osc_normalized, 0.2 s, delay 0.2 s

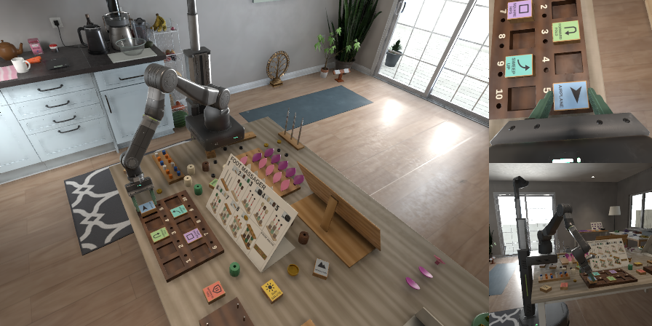R 373 -537 62, 47 0 -88, 0 -100 0, 67. Base. Camera 1301 -629 1042, -63 42 -65, 53 84 3

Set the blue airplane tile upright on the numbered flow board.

[0.004, 0.000, -0.028, -0.006, 0.012, 0.000, -0.02, 0.000, 0.000, 0.000]
